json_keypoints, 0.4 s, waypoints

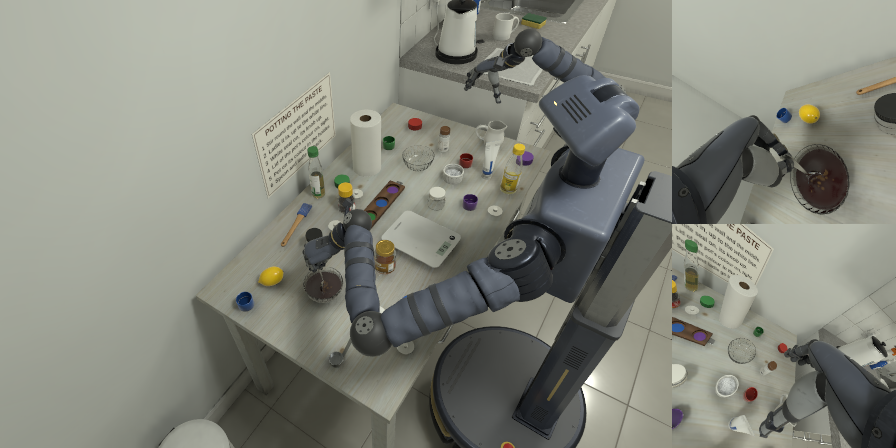R 440 -440 1108, 0 0 -100, 98 -21 0, 96, tips 15 -12 123, 21 106 124, 4 106 125, -13 107 122, -28 104 102. L 578 286 891, 7 6 -100, -78 -62 -9, 0, tips 16 -40 123, 17 -50 125, 7 -45 63, -10 -43 56, -22 -42 51. Base. Camera -18 872 1957, 45 -51 -73, -80 -59 -7
{"right": {"points": [440.4, -440.0, 1227.8, 383.5, -427.7, 1108.0, 496.9, -451.8, 1107.7], "thumb": [15.0, -12.1, 123.1], "index": [21.1, 105.7, 124.2], "middle": [4.0, 106.4, 125.3], "ring": [-12.5, 106.7, 121.6], "little": [-28.2, 104.4, 102.2]}, "left": {"points": [569.6, 277.8, 1010.2, 569.7, 279.4, 889.8, 585.4, 291.7, 891.7], "thumb": [15.5, -39.5, 123.1], "index": [16.9, -50.1, 124.8], "middle": [6.5, -44.9, 62.9], "ring": [-9.8, -43.0, 56.1], "little": [-22.3, -41.5, 50.7]}, "base": [0.0, 0.0, 0.000]}

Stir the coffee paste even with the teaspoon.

{"right": {"points": [440.2, -439.8, 1228.0, 383.2, -427.5, 1108.1, 496.7, -451.6, 1107.9], "thumb": [14.9, -12.0, 123.1], "index": [21.1, 105.6, 124.3], "ring": [-12.6, 106.7, 121.6], "little": [-28.2, 104.3, 102.2]}, "left": {"points": [569.4, 275.9, 1009.7, 570.2, 265.3, 889.8, 585.8, 277.8, 890.4], "thumb": [22.0, -69.5, 107.2], "index": [22.9, -23.0, 109.6], "middle": [6.5, -44.7, 62.8], "ring": [-9.9, -43.1, 56.0], "little": [-22.0, -41.5, 50.7]}}
